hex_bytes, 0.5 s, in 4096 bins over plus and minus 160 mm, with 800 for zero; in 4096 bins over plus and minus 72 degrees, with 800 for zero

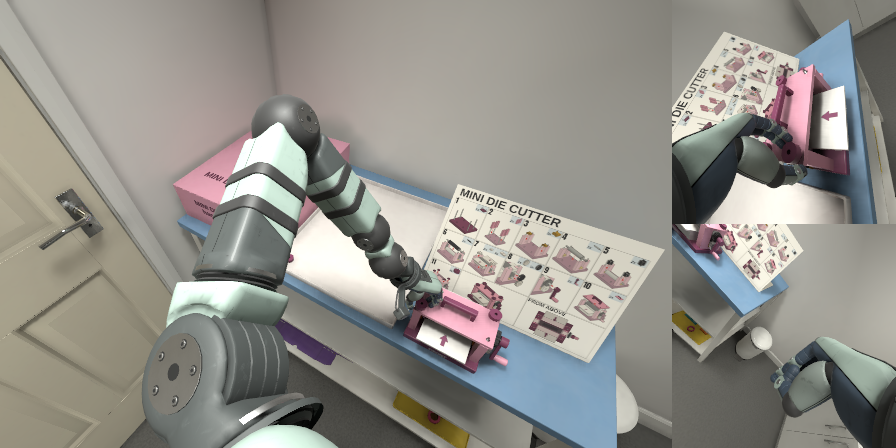R 515 512 -218, 0 100 -1, 55 1 83, 0, tips 18 37 68, 15 38 104, 5 37 62, -9 34 56. L 192 634 362, 0 100 0, -97 0 -23, 34, tips 13 -16 105, 20 -62 105, 5 -63 106, -9 -34 55. Base. Head 54 46. Camera 755, 0 72 70, 100 0 0

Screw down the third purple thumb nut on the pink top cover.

800800800800800800FFF8008008008008008008008008008008008007F07F97EC8007F997DEE180279480080086580080087E801800800800800800800800800
